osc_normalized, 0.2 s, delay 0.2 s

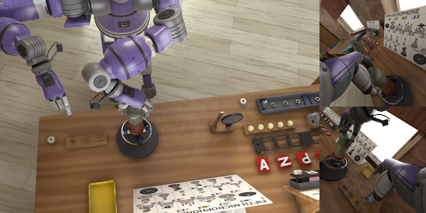R 467 -251 242, 21 7 -98, 92 32 22, 51, tips 15 2 124, 15 91 126, 6 44 74, -10 41 66. L 541 -12 253, 0 -1 -100, -20 -98 1, 64, tips 15 -7 124, 24 -86 125, 7 -86 125, -10 -41 66. Base. Camera 988 -22 1147, -45 10 -89, 17 99 3

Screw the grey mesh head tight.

[0.000, 0.000, 0.000, 0.000, 0.000, 0.000, -0.06, 0.000, 0.000, 0.000, 0.000, 0.000, 0.000, 0.000, 0.000, 0.000, 0.000, 0.000, 0.000, 0.002, 0.003, 0.002, 0.000, 0.000, -0.007, -0.01, 0.001, -0.017, 0.000, 0.000, 0.026, 0.000, 0.000, 0.026, 0.000, 0.000, 0.000, 0.000, 0.000, 0.000, 0.000]
